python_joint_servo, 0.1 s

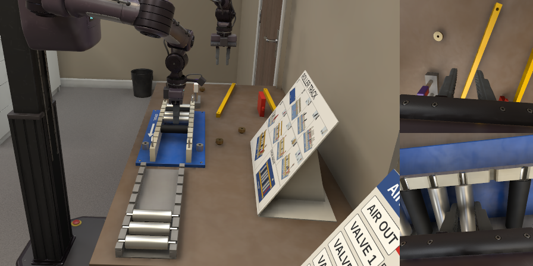R joints 84 15 -110 95 -69 -8 -10, 409 -20 39, 0 0 -100, 0 -100 0, 27. L joints 104 42 -129 63 -68 23 21, 584 398 144, 0 0 -100, 100 0 0, 32. Torso joints 829. Base. Camera 492 -1306 573, 0 91 -42, 100 1 3
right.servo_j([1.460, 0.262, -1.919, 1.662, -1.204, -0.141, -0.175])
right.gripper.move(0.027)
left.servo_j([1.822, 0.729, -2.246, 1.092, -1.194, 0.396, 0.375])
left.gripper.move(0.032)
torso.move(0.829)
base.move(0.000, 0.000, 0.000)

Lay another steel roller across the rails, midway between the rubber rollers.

right.gripper.move(0.042)
